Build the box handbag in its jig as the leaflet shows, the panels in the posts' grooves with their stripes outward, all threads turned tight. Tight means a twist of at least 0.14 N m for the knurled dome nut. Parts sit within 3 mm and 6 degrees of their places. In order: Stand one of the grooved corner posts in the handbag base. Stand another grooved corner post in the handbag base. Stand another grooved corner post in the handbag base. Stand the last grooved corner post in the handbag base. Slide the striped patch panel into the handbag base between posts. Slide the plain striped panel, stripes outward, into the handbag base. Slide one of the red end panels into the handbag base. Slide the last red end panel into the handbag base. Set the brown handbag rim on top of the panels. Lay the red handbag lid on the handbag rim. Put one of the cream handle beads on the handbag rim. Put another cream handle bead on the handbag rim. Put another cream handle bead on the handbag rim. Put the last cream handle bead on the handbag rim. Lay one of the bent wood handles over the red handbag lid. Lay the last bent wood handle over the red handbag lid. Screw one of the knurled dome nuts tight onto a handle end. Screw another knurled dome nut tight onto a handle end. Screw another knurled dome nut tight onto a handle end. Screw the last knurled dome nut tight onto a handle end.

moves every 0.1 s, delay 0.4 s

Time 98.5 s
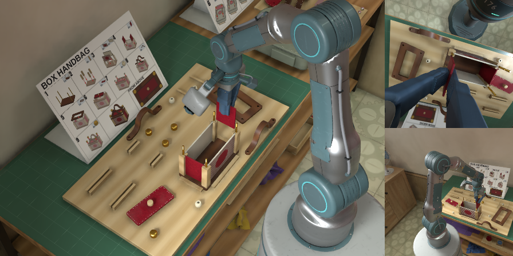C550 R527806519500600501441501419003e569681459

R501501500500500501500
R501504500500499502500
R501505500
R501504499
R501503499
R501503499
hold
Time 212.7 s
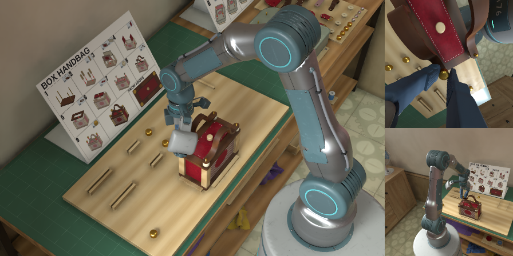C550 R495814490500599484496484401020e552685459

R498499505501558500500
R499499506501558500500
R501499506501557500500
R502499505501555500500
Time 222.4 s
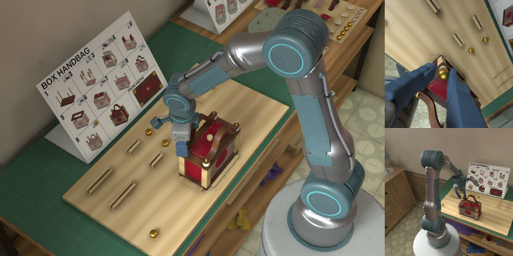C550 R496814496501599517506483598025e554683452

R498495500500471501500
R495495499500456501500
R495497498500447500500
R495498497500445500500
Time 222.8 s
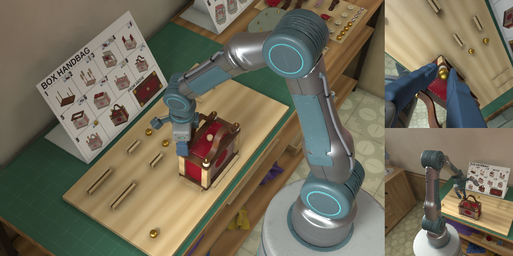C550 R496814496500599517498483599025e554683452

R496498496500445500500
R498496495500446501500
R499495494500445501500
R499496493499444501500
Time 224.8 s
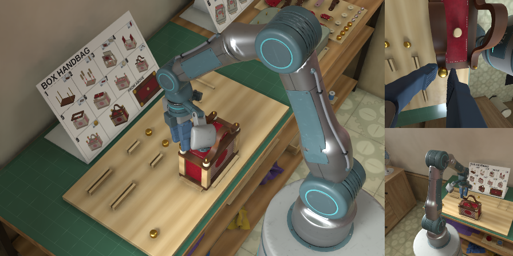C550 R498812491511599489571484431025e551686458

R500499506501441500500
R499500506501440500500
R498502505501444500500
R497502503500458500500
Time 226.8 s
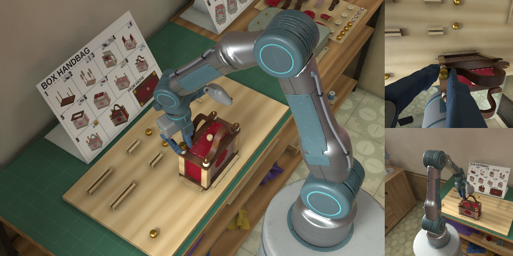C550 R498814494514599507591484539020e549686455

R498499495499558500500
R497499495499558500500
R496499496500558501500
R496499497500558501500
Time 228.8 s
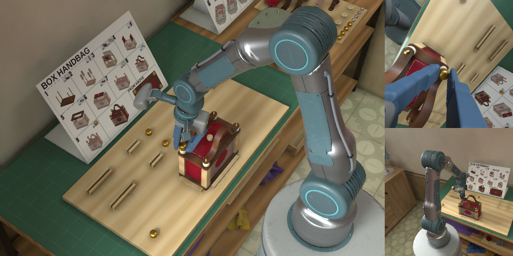C550 R493814494485599507412484545020e557682453

R507499501500556500500
R506499500500546500500
R504499500500525500500
hold
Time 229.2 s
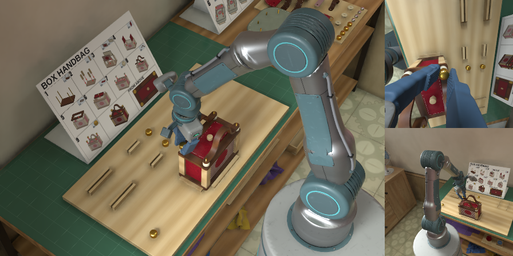C550 R494814496493599515466484592020e556683452

hold
hold
R501499499500500500510
R501499499500500500505
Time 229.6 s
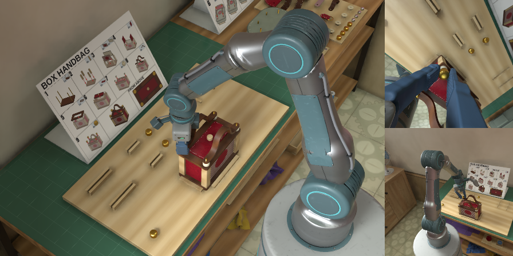C550 R496814496500599516506484598020e554683452

hold
hold
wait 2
R501498500500496500500
R500497501500488500500
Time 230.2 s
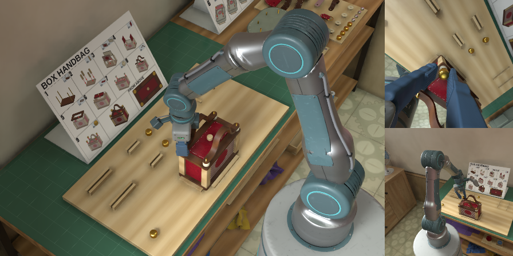C550 R496814496500599516506484598026e554683452

R498495501500474500500
R496495499500458500500
R495496498500447500500
R495498496500445500500
R496498496500446501500
R497497495500446501500
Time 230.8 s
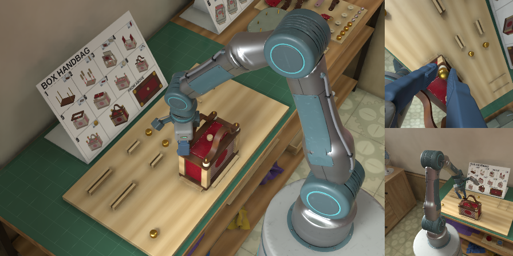C550 R495813496497599516482484597026e556683452

R498495495500446501500
R499496493500446500500
R500497493499445500500
R501499492499442500500
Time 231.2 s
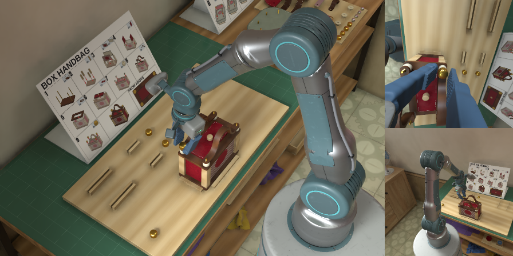C550 R493813495487599510420484558026e558682452

R503499493499440500500
R505499493499439500500
R506499494499439500500
R507499495499438500500
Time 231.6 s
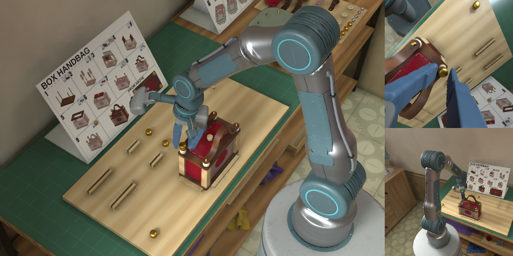C550 R492812493484599498402484487026e558682454

R508499497500438500500
R508499498500438500500
R508499499500439500500
R508500501500439500500
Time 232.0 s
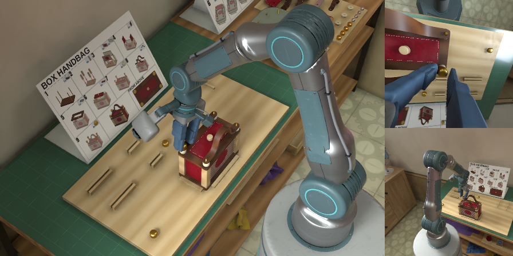C550 R494812490491599487445484418026e555684457

R508502503500439499500
R507504504500439499500
R505503505500439499500
R503502505500449500500
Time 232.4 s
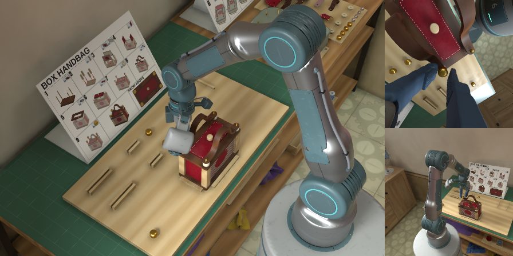C550 R496812490503599485527485405026e552685458

R501502504500464500474
R501502502501481500500
R501501501
R501500500500499500500
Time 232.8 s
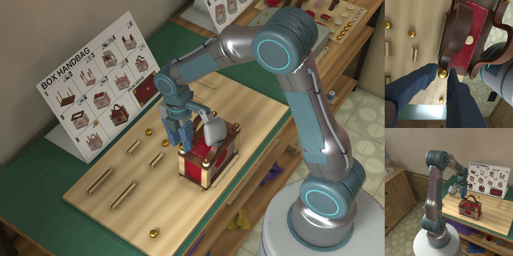C550 R499814491514599493589484458026e549686458

hold
R501499499500514500500
R500499497501536500500
R498499495500552500500
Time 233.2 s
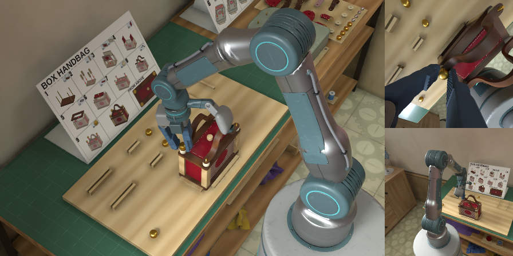C550 R499814492515599498597484481021e548687457

R497499495500557500500
R496499496500558501500
R496499497500558501500
R495499498500558501500
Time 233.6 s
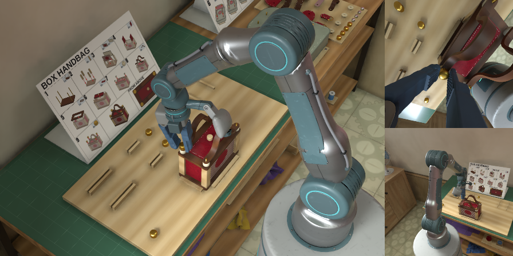C550 R498814492514599493587484452020e549687458

R495499499500558500500
R495499500500557500500
R495499502500557500500
R496499503500557501500
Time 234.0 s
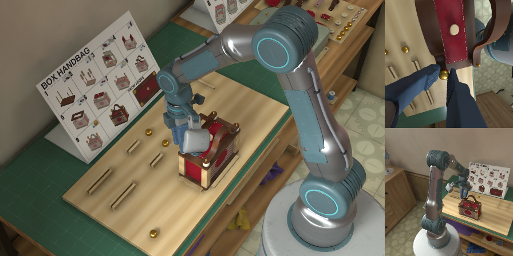C550 R496815490504599485526484405020e551686459

R497499504501557501500
R498499504501557500500
R499499505500557500500
R500499505500557500500
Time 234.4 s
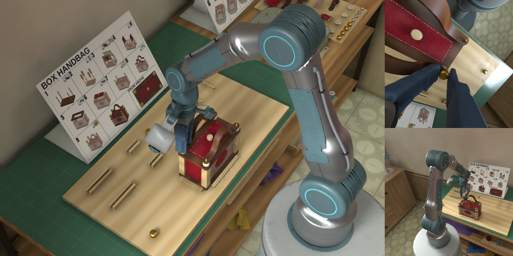C550 R494815490492599486449484416020e554684458

R501499505500556500500
R502499504501555500500
R503499504501554500500
R504499504500553499500
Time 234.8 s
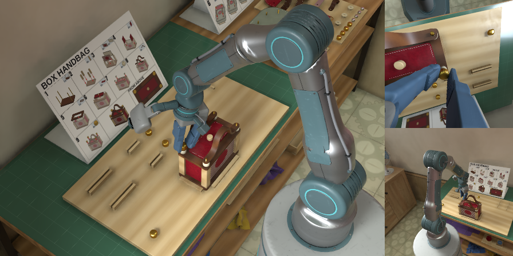C550 R493814492484599496404483477021e557683455

R505499503500553499500
R505499503500553499500
R506499501501555500500
R506499501501552500500
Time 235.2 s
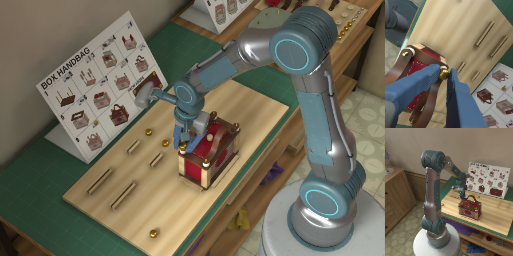C550 R493815495485599508415483549021e557682453

R505498501500534500500
R503499500
hold
hold
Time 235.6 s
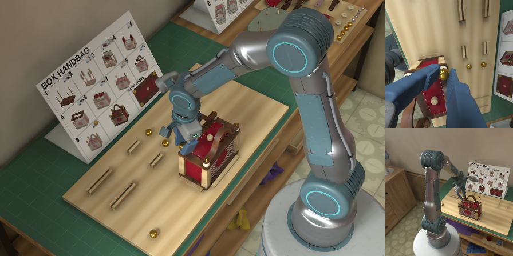C550 R495815496494599516471483594021e555683452

hold
R502499500500509499500
R503499500500516499500
R503499499500514500500
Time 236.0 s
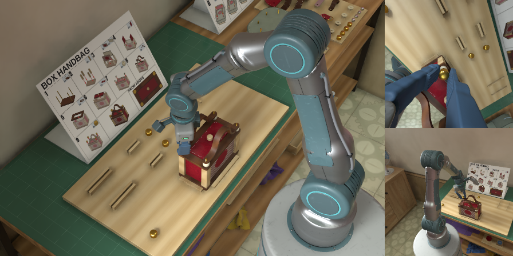C550 R495815496497599517490483598020e555683452

hold
hold
hold
hold
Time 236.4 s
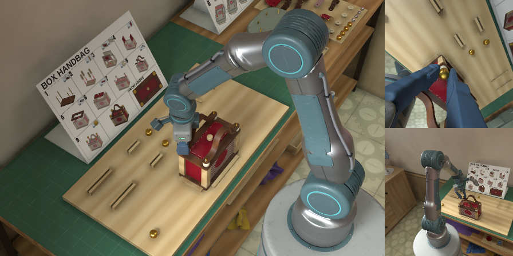C550 R496815496500599517505483598020e554683452

R500499500500500500510
R500499500500500500505
hold
R501499499
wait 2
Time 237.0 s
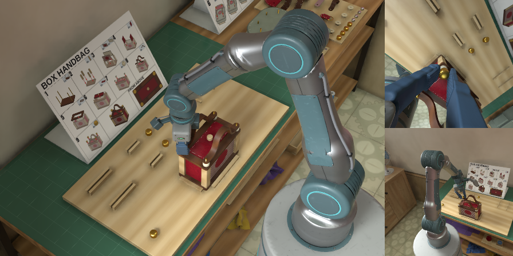C550 R496815496500599517506483598030e554683452

R501494500
R501489501
R500484500500497500500
R499483496500494500500
R494481485500486500500
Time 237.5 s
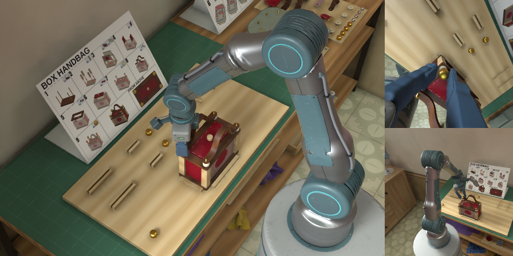C550 R496814496500599517506483598025e554683452

R490479473500478500510
R485482460500469500500
R482487453500462500500
R480494451499458500500
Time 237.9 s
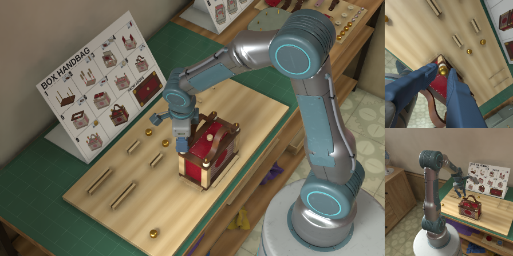C550 R494808494499599517497483599025e558681449

R480499452499456500500
R481504453499456501500
R483508454499456501500
R484514456499456501500
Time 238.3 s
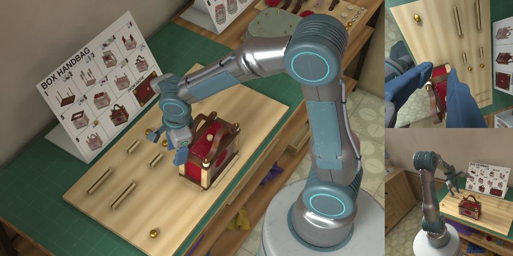C550 R487803477492598515450483585035e562679442

R484519458499455500500
R485525460498455500500
R486530463498456501500
R489538468498457501500
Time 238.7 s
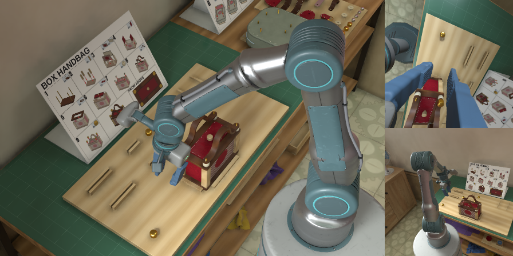C550 R479806459485598508410483540035e560680439

R492544473499458501500
R494546481499462501500
R497544488499469501500
R500534494499479500500
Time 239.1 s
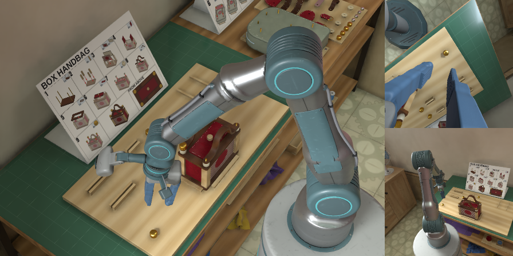C550 R473818444484599498403483481035e547684438

R501522498499487500500
R501511500
R502505500
R502501500
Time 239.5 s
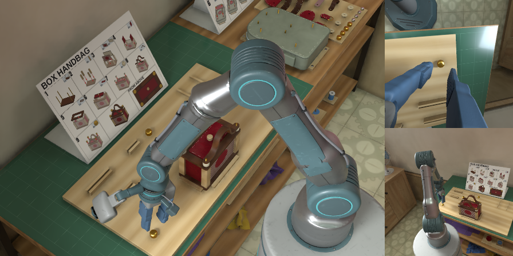C550 R471835438486599491421483441035e532692439

hold
hold
R501499500
hold
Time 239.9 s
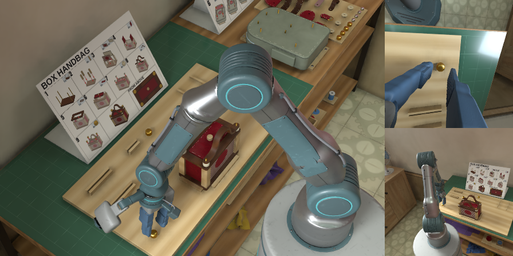C550 R471839438487599489424483437035e529694440

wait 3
R502498501
hold
hold
R501499500
hold
hold
R502507500500500500492
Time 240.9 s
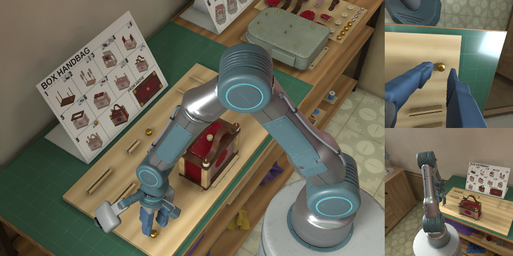C550 R471839438487599489424483438035e529694440

R502516500
R502520500
R501517501500499501500
R503512501
R504507502
hold
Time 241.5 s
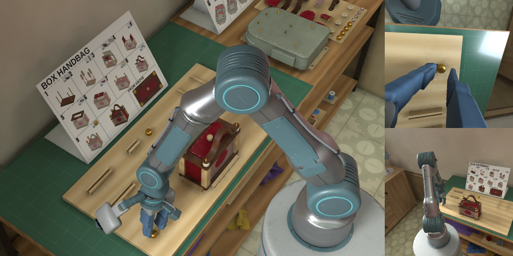C550 R471843438487599489424483438027e525697440

R502500501
hold
R501500500500500500473
hold
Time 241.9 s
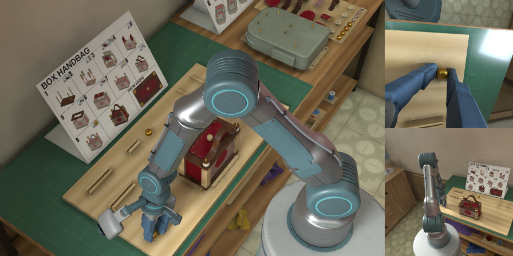C550 R472848439486598489424483437027e523699441

hold
hold
hold
hold
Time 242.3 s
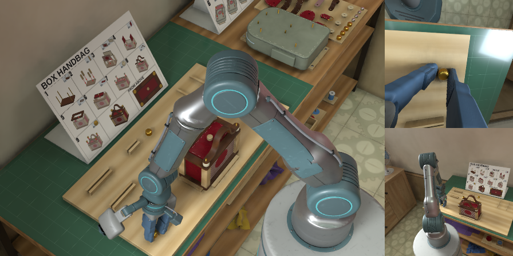C550 R472848439487599489424483437020e523699441

R502488500500494500500
R503477501500485500500
R506466504500472500500
R510462508500462500500
R513463512500456500500
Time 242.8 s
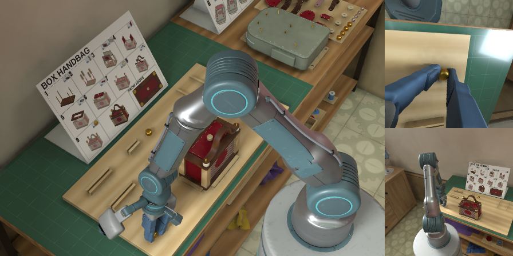C550 R472847439487599489426483435020e523698441

R516467515500455499500
R517472516500455499500
R518475518500454499500
R520478519500454499500
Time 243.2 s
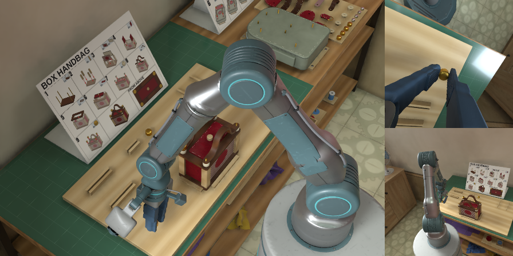C550 R475833441492599485464483408020e534691442

R520480520500454499500
R520482520501454499500
R520483521501454499500
R520485521501455499500
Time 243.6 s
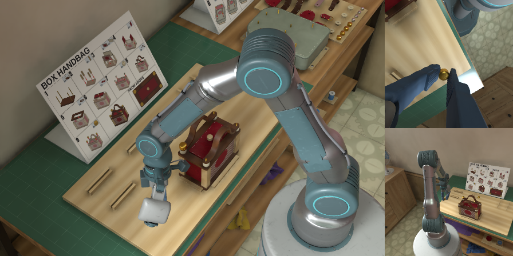C550 R482823448503599484526483405020e541688445

R520486522501455499500
R521487523501454499500
R522487523501454500500
R522487524501454500500
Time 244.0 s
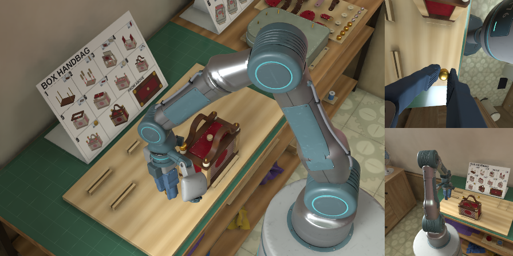C550 R490817456512599489578484439020e546685445

R522488525501454500500
R523489527501454499500
R524489528501455499500
R525489530501457500500
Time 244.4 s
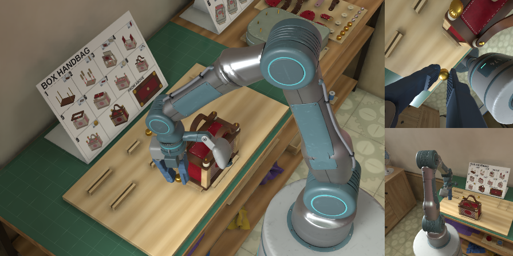C550 R498812465516599499599484497020e553682445

R526490529501460500500
R522494524501469500500
R515498517501479500500
R508504509501490500500
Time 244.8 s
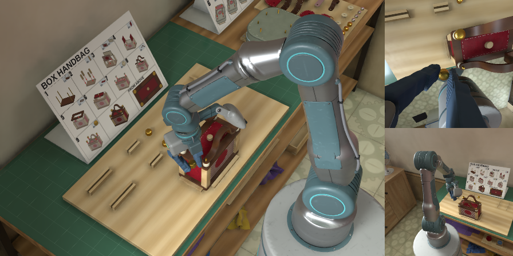C550 R507808476513599509581484556020e563679444

R503508503
R501509500
R501507499
R501504499
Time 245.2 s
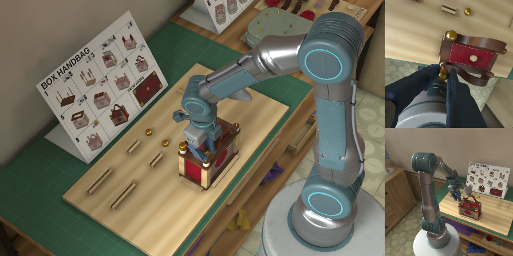C550 R514807484509599513559484579020e569678443

R501502499
hold
hold
hold
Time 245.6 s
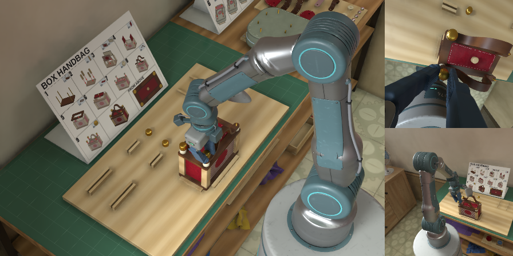C550 R514811484510599514559483579020e566679444

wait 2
R501501500502499499500
R501504500503499499500
R501506500503500499500
R501505500
R501504499
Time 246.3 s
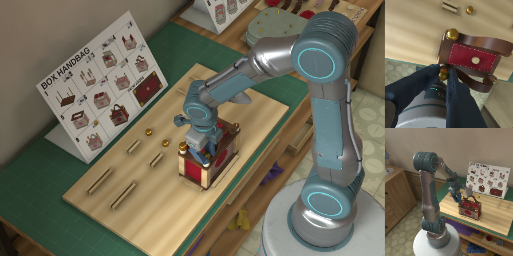C550 R514811484510598515559482579020e566679445

R501504499
hold
hold
R501501499
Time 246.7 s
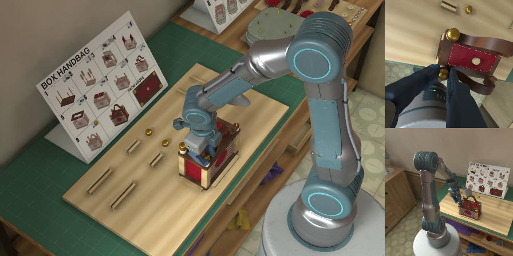C550 R514813484511598517559480578020e564679445

R501499499
hold
hold
R501500500
R500500501
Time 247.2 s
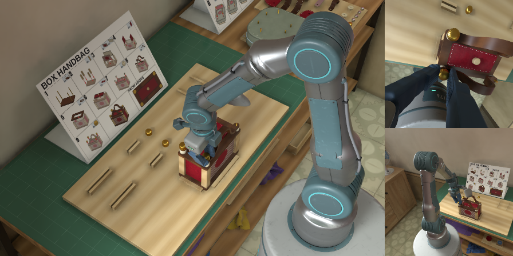C550 R514813484511598517559480578020e564679445

hold
R500499499
R501499499
R502499499
R503499500
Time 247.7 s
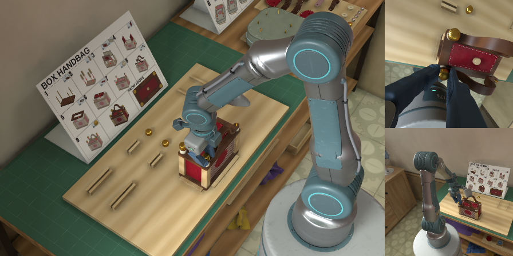C550 R513813484511598517559480578020e563679445

R503499500
R502499501
R502499502
R501501501
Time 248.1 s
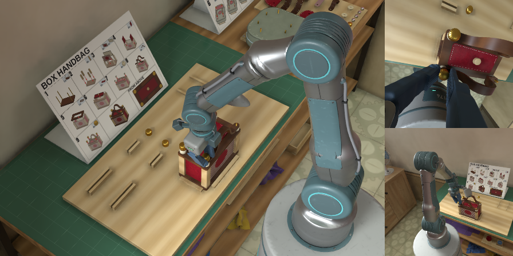C550 R514813484511598517559480578020e564679445

R501503500
R500503500
hold
hold
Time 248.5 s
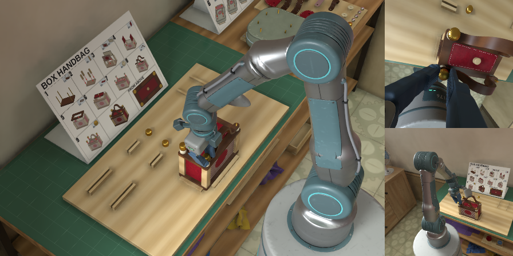C550 R514813484511598517559480579020e564679445

R502500498500524500500
R504500496500548500500
R504500495500561500500
R503500494500562500500
